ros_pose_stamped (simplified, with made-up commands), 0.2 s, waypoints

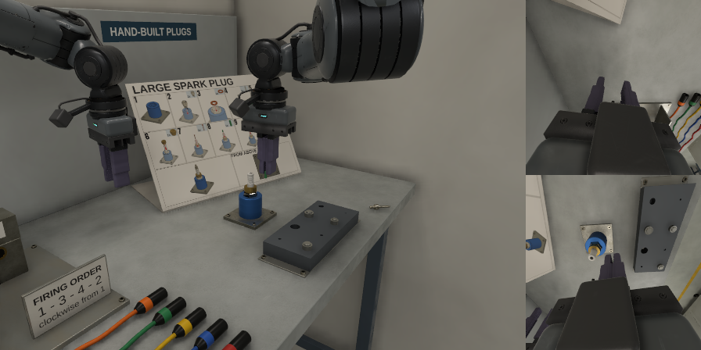R 408 -254 127, 0 0 -100, -62 -78 0, 4. L 441 40 112, 0 0 -100, -85 -52 0, 33. Base. Camera -300 -93 387, 91 -19 -36, -20 -98 1
right_pose: {position: {x: 0.4084, y: -0.2539, z: 0.1266}, orientation: {x: -0.944, y: 0.331, z: 0.002, w: 0.002}}
right_gripper: {position: 0.0036}
left_pose: {position: {x: 0.4407, y: 0.0400, z: 0.1121}, orientation: {x: 0.873, y: -0.488, z: 0.000, w: 0.001}}
left_gripper: {position: 0.0328}
base: {forward: 0.0000, left: 0.0000, turn_left: 0.000}

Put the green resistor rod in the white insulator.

right_pose: {position: {x: 0.4343, y: -0.2365, z: 0.1354}, orientation: {x: -0.927, y: 0.375, z: -0.001, w: 0.000}}
right_gripper: {position: 0.0000}
left_pose: {position: {x: 0.4407, y: 0.0396, z: 0.1121}, orientation: {x: 0.873, y: -0.488, z: 0.000, w: 0.001}}
base: {forward: -0.0002, left: 0.0001, turn_left: 0.000}
